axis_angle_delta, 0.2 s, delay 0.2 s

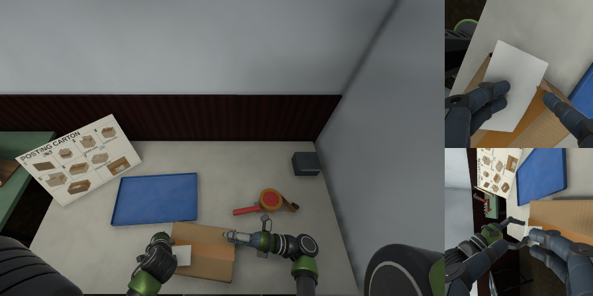R 269 -25 256, 23 89 -40, 7 -43 -90, 26, tips 0 -22 145, 12 21 147, -12 21 147. L 236 202 135, 0 -1 -100, 91 41 0, 42, tips 0 39 145, 12 -19 146, -12 -22 146. Base. Head 0 55. Camera 102 1 1018, 57 0 -82, 0 -100 0

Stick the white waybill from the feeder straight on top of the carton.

right position: -0.2 0.5 -0.5; rotation: -0.37 -0.85 0.37 6.1; gripper: 2.6; thumb: 0.0 0.0 0.0; index: 0.0 0.0 0.0; middle: 0.0 0.1 0.0
left position: 0.0 0.0 0.1; gripper: 3.8; thumb: 0.0 -0.5 0.0; index: 0.0 0.1 0.0; middle: 0.0 0.2 0.0
base: 0.0 0.0 0.0
head: 0.1 0.0
